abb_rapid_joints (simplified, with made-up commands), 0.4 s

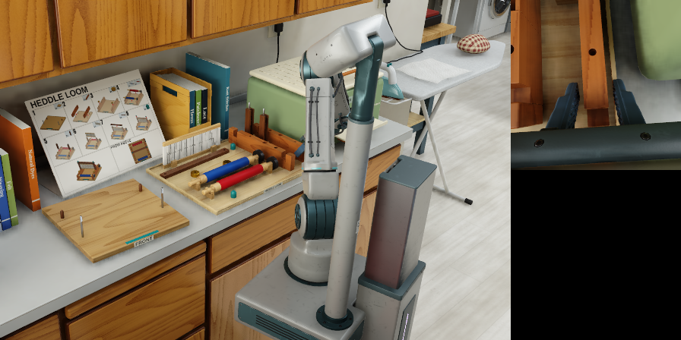R joints 50 28 -23 113 72 44 67, 364 -456 42, 60 -13 -79, -20 -98 0, 37. Torso joints 496. Base. Camera -546 1293 1017, 47 -75 -47, -83 -55 5
MoveAbsJ [49.6,27.8,-23.1,112.5,71.8,43.5,67.2], v10, fine, tool0;
g_MoveTo 37.1;
Set_torso [496.2];
Set_base [0.0,0.0,0.0];

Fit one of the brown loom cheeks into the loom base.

MoveAbsJ [50.4,27.7,-22.1,112.5,71.5,43.1,67.3], v10, fine, tool0;
g_MoveTo 0.2;
